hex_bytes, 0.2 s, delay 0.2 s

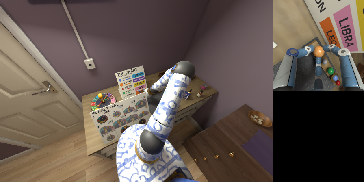R 86 755 594, -23 87 44, 58 -24 78, 28, tips 0 -21 146, 20 11 146, -19 11 146. Base. Camera 808, 0 76 65, 100 0 0

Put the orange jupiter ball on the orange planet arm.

83F824784800800800E82800800800800800800800800800800800800
